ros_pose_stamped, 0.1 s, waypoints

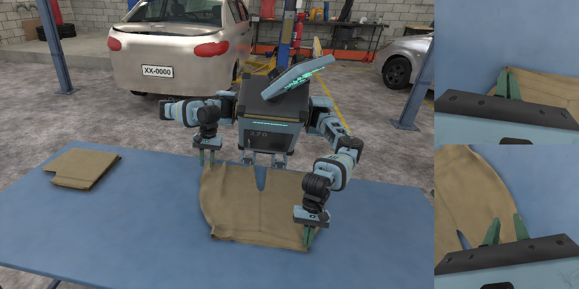R 545 -244 969, 17 0 -98, -1 -100 0, 29. L 754 157 843, 38 -1 -92, -1 -100 0, 3. Base. Camera 1408 -44 1588, -85 -15 -51, -19 98 2
right_pose: {position: {x: 0.5446, y: -0.2437, z: 0.9689}, orientation: {x: -0.996, y: 0.007, z: -0.087, w: 0.000}}
right_gripper: {position: 0.0292}
left_pose: {position: {x: 0.7544, y: 0.1566, z: 0.8430}, orientation: {x: 0.981, y: -0.005, z: 0.194, w: 0.003}}
left_gripper: {position: 0.0031}
base: {forward: 0.0000, left: 0.0000, turn_left: 0.000}

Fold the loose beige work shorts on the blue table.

right_pose: {position: {x: 0.5053, y: -0.2508, z: 0.9687}, orientation: {x: -0.994, y: 0.004, z: -0.108, w: 0.002}}
left_pose: {position: {x: 0.7543, y: 0.1564, z: 0.8433}, orientation: {x: 0.980, y: -0.004, z: 0.201, w: 0.000}}
left_gripper: {position: 0.0000}
base: {forward: -0.0006, left: 0.0000, turn_left: 0.000}
